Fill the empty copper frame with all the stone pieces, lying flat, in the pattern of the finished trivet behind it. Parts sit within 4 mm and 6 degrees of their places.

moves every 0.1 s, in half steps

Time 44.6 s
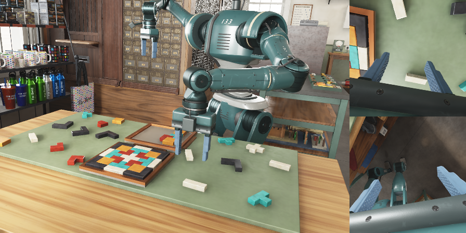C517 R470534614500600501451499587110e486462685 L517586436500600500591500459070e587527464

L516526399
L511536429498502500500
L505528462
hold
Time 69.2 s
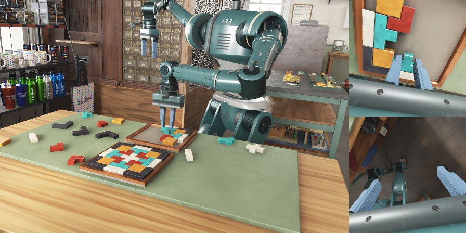C517 R470534614500600501451499587110e486462685 L498590514500600500407500536024e562535473

L500450500
L500440500
L500446500
L500462500
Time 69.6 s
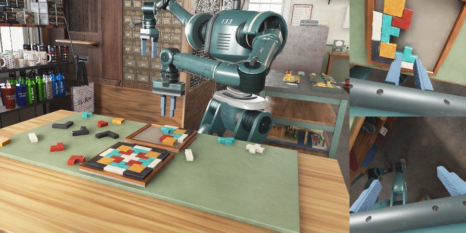C517 R470534614500600501451499587110e486462685 L498579514500600500407500536024e560531472

L500480500
hold
hold
L500500500
B500499501
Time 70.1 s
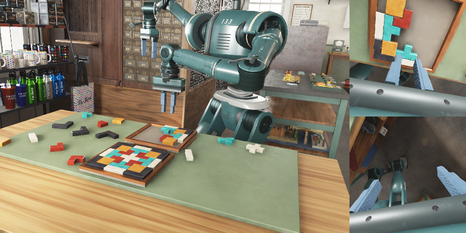C517 R470534614500600501451499587110e486462685 L498575514500600500407500536024e560530472

B501497507
B503493518
B505487531
B506482543
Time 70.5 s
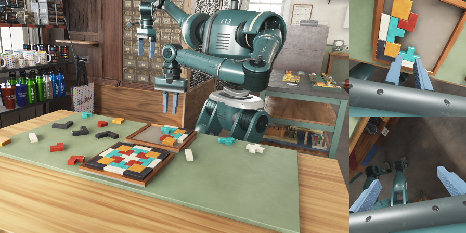C517 R466534610500600501445499584110e480462682 L501575512500600500405500530024e563530473

B508478553
B510475562
B511471570
B512470574
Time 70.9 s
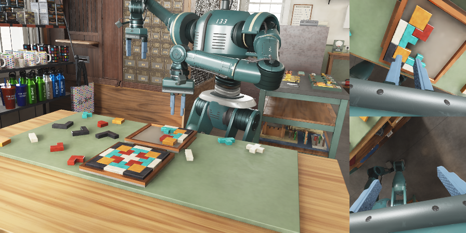C517 R455534596500600501430499572110e456462671 L508575507500600500401500511024e576530480

B513469577
B513469577
B512469575
B512471572
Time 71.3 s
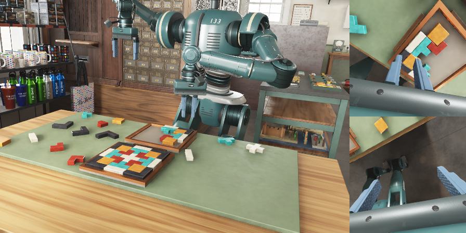C517 R447534580500600501417499556110e430462651 L516575503500600500400500491024e590530493

B511474565
B509478555
B507481545
B505486534
